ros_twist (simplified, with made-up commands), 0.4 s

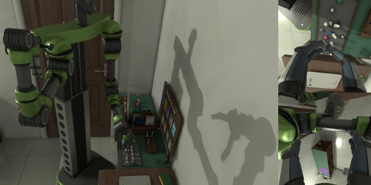R 188 -405 1668, -23 36 -90, 56 -71 -43, 126, tips 0 -75 146, 12 74 147, -12 74 147. L 395 59 859, -6 5 -100, 72 69 0, 5, tips 0 12 146, 12 -10 147, -12 -11 146. Base. Camera 1021 -940 2165, -42 71 -56, 83 55 9

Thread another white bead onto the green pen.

right_twist: {linear: {x: 0.000, y: 0.000, z: 0.000}, angular: {x: 0.00, y: 0.00, z: 0.00}}
right_gripper: {position: 0.126}
right_thumb: {thumb_x: 0.000, thumb_y: 0.000, thumb_z: 0.000}
right_index: {index_x: 0.000, index_y: 0.000, index_z: 0.000}
right_middle: {middle_x: 0.000, middle_y: 0.000, middle_z: 0.000}
left_twist: {linear: {x: -0.074, y: 0.257, z: 0.102}, angular: {x: 0.32, y: 0.04, z: 0.71}}
left_gripper: {position: 0.000}
left_thumb: {thumb_x: 0.000, thumb_y: 0.000, thumb_z: 0.000}
left_index: {index_x: 0.000, index_y: 0.000, index_z: 0.000}
left_middle: {middle_x: 0.000, middle_y: 0.000, middle_z: 0.000}
cmd_vel: {linear: {x: 0.000, y: 0.000}, angular: {z: 0.000}}
